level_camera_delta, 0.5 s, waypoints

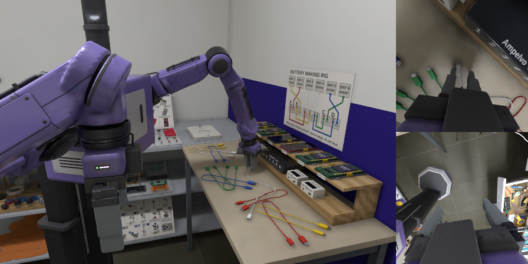R -128 241 333, 0 100 0, 21 0 -98, 94. L 251 519 1117, 17 97 16, 68 0 -73, 29. Base. Camera 556, 0 30 95, 100 1 0

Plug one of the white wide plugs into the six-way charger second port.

R499500500 L498432497500500500500 B500500500
